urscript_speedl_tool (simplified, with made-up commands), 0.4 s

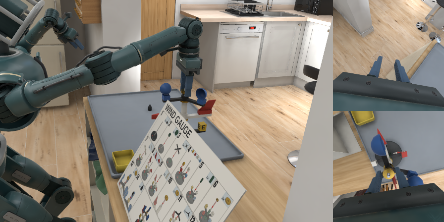R 82 392 1037, 0 100 0, -26 0 97, 37. L -424 402 1625, 40 74 54, 80 0 -60, 35. Base. Camera 1450, 2 41 91, 100 -4 0

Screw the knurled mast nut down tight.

right: speedl(in_tool([0.000, 0.000, 0.000, 0.00, 0.00, 0.01]), a=5)
right: rq_move(202)
left: speedl(in_tool([0.000, 0.000, 0.000, 0.00, 0.00, 0.00]), a=5)
left: rq_move(175)
set_base([0.000, 0.000, 0.000])
